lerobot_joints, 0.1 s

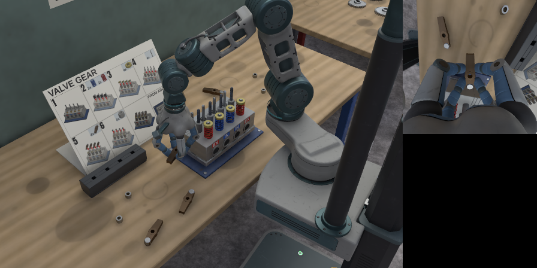R joints 28 -77 11 118 0 50 87, 423 179 115, 1 1 -100, 80 -60 0, 29, tips 0 -24 157, 25 0 157, 0 24 157, -23 0 157. Torso joints 587. Base. Camera -172 883 996, 43 -61 -67, -82 -58 -1
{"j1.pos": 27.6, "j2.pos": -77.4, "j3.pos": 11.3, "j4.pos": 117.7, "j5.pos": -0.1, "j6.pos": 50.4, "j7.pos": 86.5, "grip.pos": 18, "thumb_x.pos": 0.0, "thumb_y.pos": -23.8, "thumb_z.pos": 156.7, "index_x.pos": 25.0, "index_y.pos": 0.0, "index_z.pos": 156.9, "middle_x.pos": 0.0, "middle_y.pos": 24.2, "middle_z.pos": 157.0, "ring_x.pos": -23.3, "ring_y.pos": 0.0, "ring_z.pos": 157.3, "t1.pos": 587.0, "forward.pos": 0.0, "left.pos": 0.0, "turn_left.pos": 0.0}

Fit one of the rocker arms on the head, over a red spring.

{"j1.pos": 29.9, "j2.pos": -77.1, "j3.pos": 6.5, "j4.pos": 116.9, "j5.pos": -0.2, "j6.pos": 56.6, "j7.pos": 66.0, "grip.pos": 9, "thumb_x.pos": 0.0, "thumb_y.pos": -19.1, "thumb_z.pos": 154.7, "index_x.pos": 18.1, "index_y.pos": 0.0, "index_z.pos": 153.8, "middle_x.pos": 0.0, "middle_y.pos": 15.5, "middle_z.pos": 153.2, "ring_x.pos": -14.1, "ring_y.pos": 0.0, "ring_z.pos": 153.3, "t1.pos": 587.1, "forward.pos": 0.1, "left.pos": 0.0, "turn_left.pos": 0.0}
